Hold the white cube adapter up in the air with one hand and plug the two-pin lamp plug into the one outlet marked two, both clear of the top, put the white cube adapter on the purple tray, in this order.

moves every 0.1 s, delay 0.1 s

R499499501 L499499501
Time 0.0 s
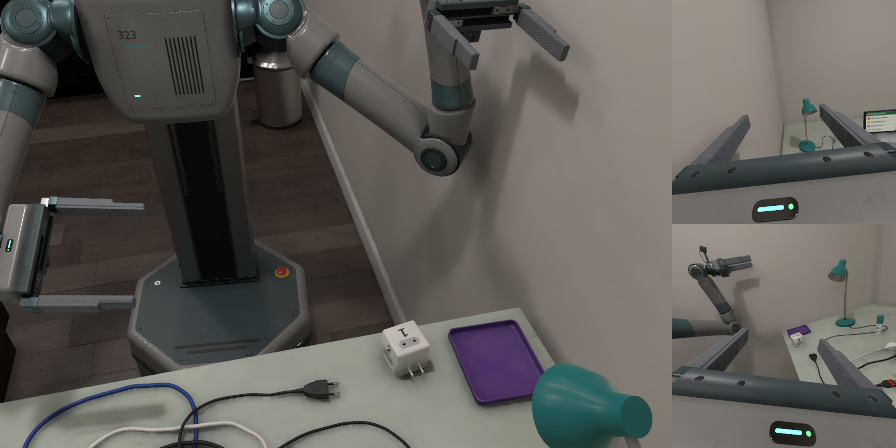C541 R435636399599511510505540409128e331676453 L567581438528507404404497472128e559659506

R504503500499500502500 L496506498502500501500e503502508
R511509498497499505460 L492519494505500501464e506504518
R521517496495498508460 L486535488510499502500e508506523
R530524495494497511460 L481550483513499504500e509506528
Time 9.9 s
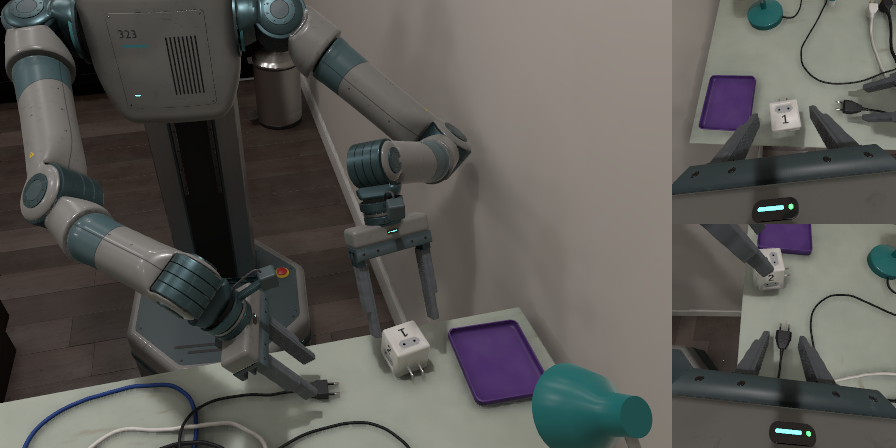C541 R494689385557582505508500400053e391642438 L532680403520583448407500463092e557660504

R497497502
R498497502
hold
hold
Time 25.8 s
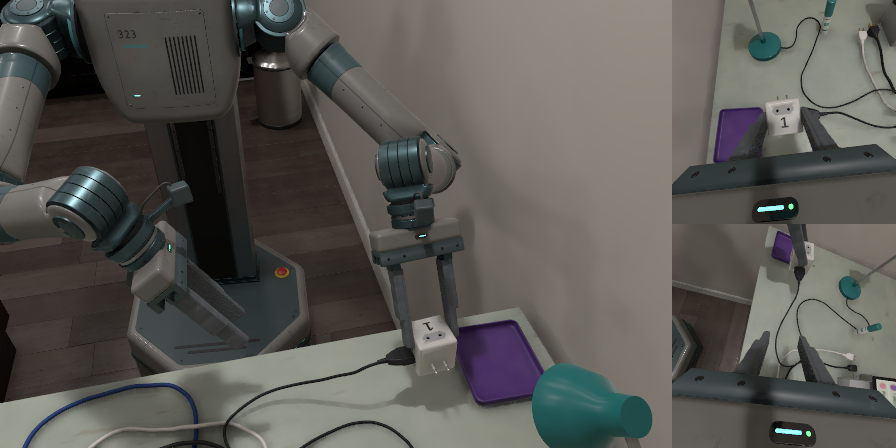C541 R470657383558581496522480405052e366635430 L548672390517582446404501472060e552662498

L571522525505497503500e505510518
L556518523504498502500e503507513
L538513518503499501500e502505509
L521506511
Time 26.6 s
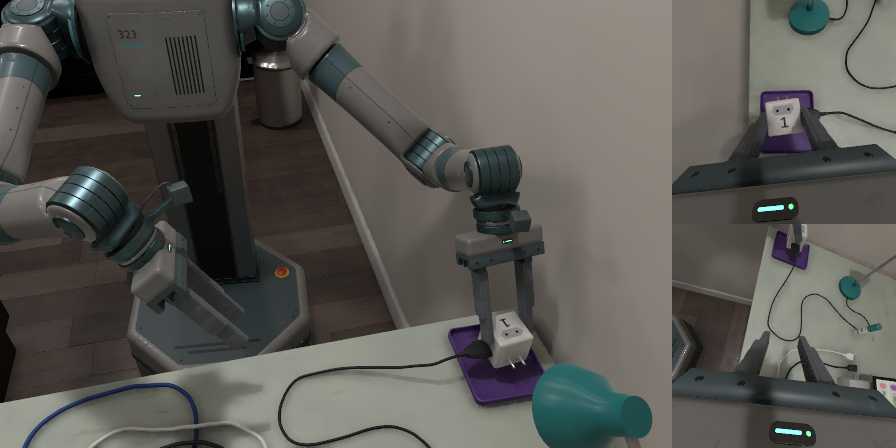C541 R470657383558581496522480405052e366635430 L573681399515586452405499469060e554666505

hold
hold
L499504501
L499510501
L499515501501499500500
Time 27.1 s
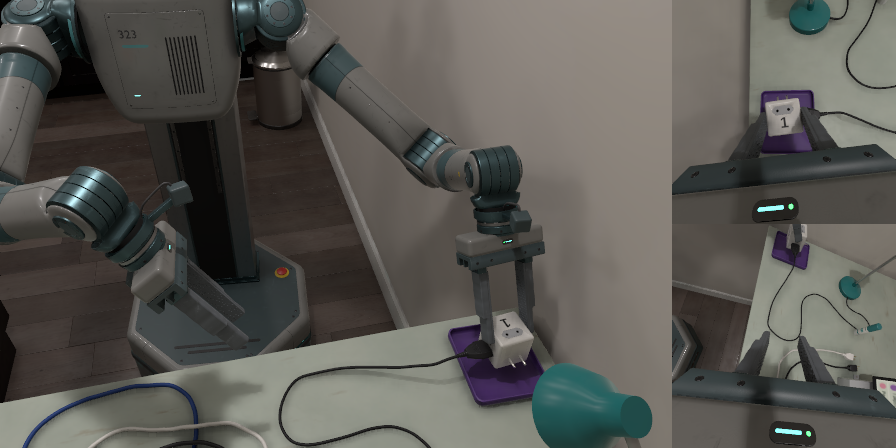C541 R470657383558581496522480405052e366635430 L573682399515586452405499469060e554666505

L499516501
L499514501
L499511501
L499506501
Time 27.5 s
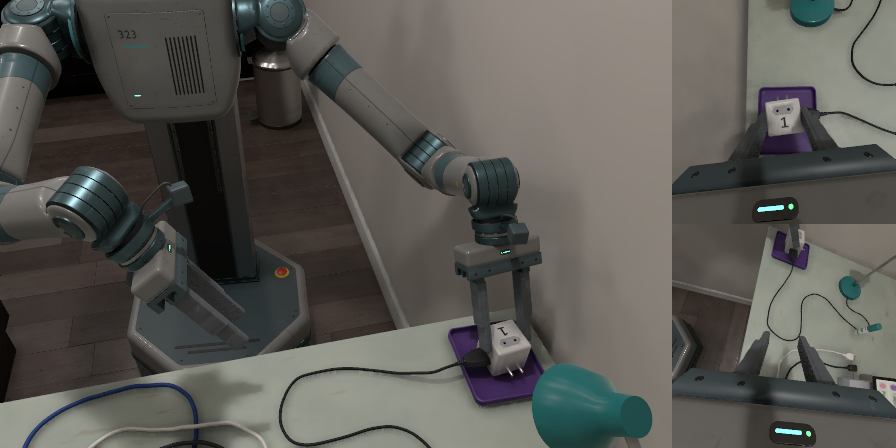C541 R470657383558581496522480405052e366635430 L574687399515587453405499468060e553668506

hold
hold
hold
L499499501500500500524
hold
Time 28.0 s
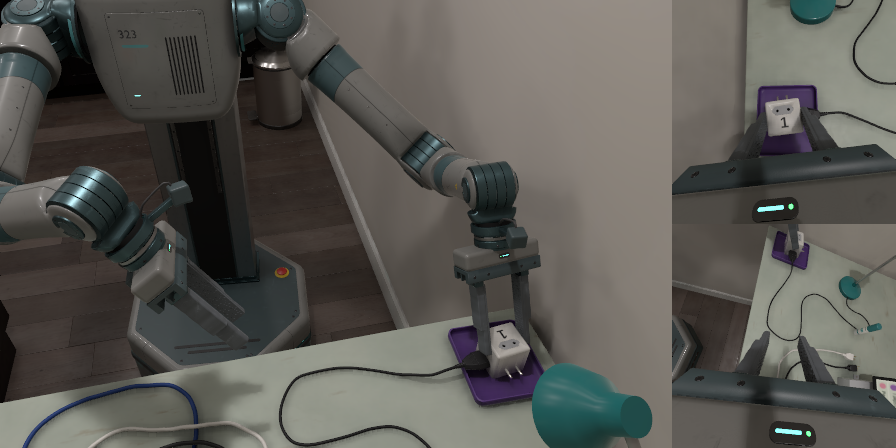C541 R470657383558581496522480405052e366635430 L574688399515587453405499468060e553668506

hold
hold
L499496501
L497484504498500499500
L494468507496500498500
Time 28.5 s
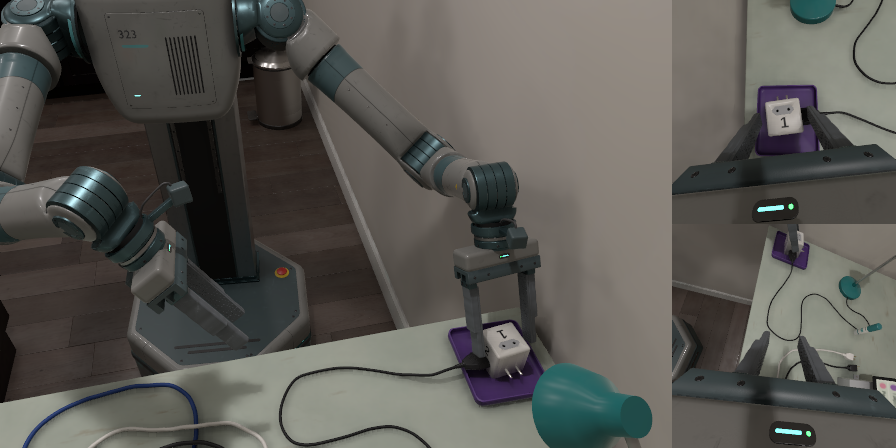C541 R470657383558581496522480405052e366635430 L574688399515587453405499468084e553668506

L482453509491500497500e503500505
L470445510488500496500e502503507
L455448508486500496500e504501509
R499498501 L447454505486500496500e502501505
